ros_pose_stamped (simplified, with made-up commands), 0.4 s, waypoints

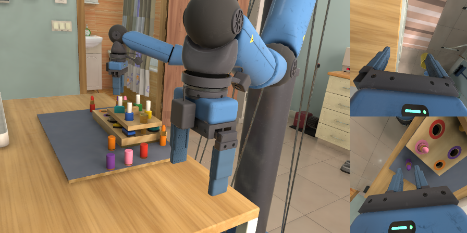R 323 -403 104, 0 0 -100, 64 76 0, 32. L 505 385 185, 0 0 -100, 0 100 0, 94. Base. Camera 761 705 409, -52 -79 -32, -85 53 7
right_pose: {position: {x: 0.3231, y: -0.4025, z: 0.1036}, orientation: {x: -0.343, y: -0.939, z: -0.001, w: 0.002}}
right_gripper: {position: 0.0322}
left_pose: {position: {x: 0.5045, y: 0.3851, z: 0.1852}, orientation: {x: 0.000, y: 1.000, z: 0.000, w: 0.001}}
left_gripper: {position: 0.0940}
base: {forward: 0.0000, left: 0.0000, turn_left: 0.000}

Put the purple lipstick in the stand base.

right_pose: {position: {x: 0.3240, y: -0.4037, z: 0.0412}, orientation: {x: -0.347, y: -0.938, z: -0.002, w: -0.003}}
left_pose: {position: {x: 0.5047, y: 0.3847, z: 0.1853}, orientation: {x: 0.000, y: 1.000, z: 0.001, w: 0.001}}
base: {forward: 0.0001, left: 0.0001, turn_left: 0.000}
